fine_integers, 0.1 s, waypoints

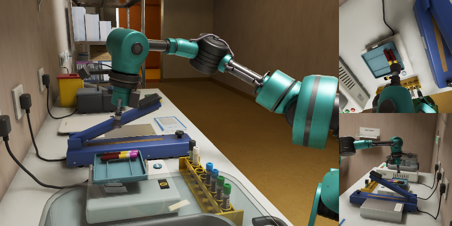R 383 -557 155, 13 -14 -98, -83 -56 -3, 40. Camera 843 -142 376, -82 -49 -29, -51 86 2
38316,-55726,15510,27098,-14359,2746,4000

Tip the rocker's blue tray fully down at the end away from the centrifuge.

39865,-58407,13554,26261,-15929,3090,4000
